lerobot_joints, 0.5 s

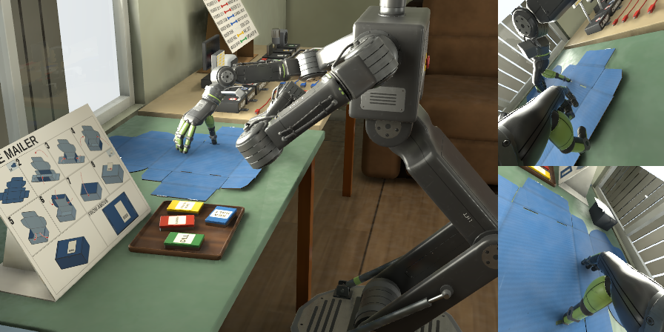R joints 58 25 -64 72 73 -54 -24, 574 -57 15, 4 2 -100, 50 86 3, 96, tips 15 -12 123, 21 106 124, 4 105 125, -13 107 122, -28 104 102. L joints 51 23 -84 122 17 -82 64, 367 -38 31, 8 -3 -100, -87 49 -8, 25, tips 13 -21 105, 16 -78 107, 6 -43 74, -10 -40 66, -22 -39 60. Torso joints 356. Base. Camera -142 1770 727, 27 -89 -37, -96 -29 -1
{"right_j1.pos": 57.5, "right_j2.pos": 24.6, "right_j3.pos": -63.8, "right_j4.pos": 72.1, "right_j5.pos": 72.6, "right_j6.pos": -53.9, "right_j7.pos": -24.1, "right_grip.pos": 100, "right_thumb_x.pos": 15.0, "right_thumb_y.pos": -12.1, "right_thumb_z.pos": 122.9, "right_index_x.pos": 21.1, "right_index_y.pos": 105.7, "right_index_z.pos": 124.2, "right_middle_x.pos": 4.2, "right_middle_y.pos": 105.1, "right_middle_z.pos": 125.0, "right_ring_x.pos": -12.5, "right_ring_y.pos": 106.7, "right_ring_z.pos": 121.6, "right_little_x.pos": -28.2, "right_little_y.pos": 104.4, "right_little_z.pos": 102.2, "left_j1.pos": 51.1, "left_j2.pos": 22.7, "left_j3.pos": -83.9, "left_j4.pos": 122.3, "left_j5.pos": 16.6, "left_j6.pos": -81.9, "left_j7.pos": 64.3, "left_grip.pos": 26, "left_thumb_x.pos": 13.0, "left_thumb_y.pos": -20.8, "left_thumb_z.pos": 104.9, "left_index_x.pos": 16.0, "left_index_y.pos": -78.1, "left_index_z.pos": 107.3, "left_middle_x.pos": 6.1, "left_middle_y.pos": -43.5, "left_middle_z.pos": 74.3, "left_ring_x.pos": -9.7, "left_ring_y.pos": -40.2, "left_ring_z.pos": 66.3, "left_little_x.pos": -21.7, "left_little_y.pos": -39.4, "left_little_z.pos": 59.9, "t1.pos": 355.7, "forward.pos": 0.0, "left.pos": 0.0, "turn_left.pos": 0.0}

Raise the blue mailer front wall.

{"right_j1.pos": 55.9, "right_j2.pos": 24.6, "right_j3.pos": -64.0, "right_j4.pos": 71.4, "right_j5.pos": 73.0, "right_j6.pos": -52.7, "right_j7.pos": -25.2, "right_grip.pos": 91, "right_thumb_x.pos": 22.1, "right_thumb_y.pos": -3.0, "right_thumb_z.pos": 125.9, "right_index_x.pos": 21.1, "right_index_y.pos": 105.6, "right_index_z.pos": 124.3, "right_middle_x.pos": 5.7, "right_middle_y.pos": 100.3, "right_middle_z.pos": 127.0, "right_ring_x.pos": -12.6, "right_ring_y.pos": 106.7, "right_ring_z.pos": 121.6, "right_little_x.pos": -28.2, "right_little_y.pos": 104.3, "right_little_z.pos": 102.2, "left_j1.pos": 46.3, "left_j2.pos": 25.1, "left_j3.pos": -87.0, "left_j4.pos": 121.3, "left_j5.pos": 4.1, "left_j6.pos": -75.4, "left_j7.pos": 67.1, "left_grip.pos": 31, "left_thumb_x.pos": 15.6, "left_thumb_y.pos": -15.9, "left_thumb_z.pos": 106.6, "left_index_x.pos": 15.8, "left_index_y.pos": -78.9, "left_index_z.pos": 107.8, "left_middle_x.pos": 6.1, "left_middle_y.pos": -43.7, "left_middle_z.pos": 74.8, "left_ring_x.pos": -9.8, "left_ring_y.pos": -41.0, "left_ring_z.pos": 66.3, "left_little_x.pos": -21.5, "left_little_y.pos": -39.4, "left_little_z.pos": 60.0, "t1.pos": 355.3, "forward.pos": 0.3, "left.pos": -0.1, "turn_left.pos": 0.0}
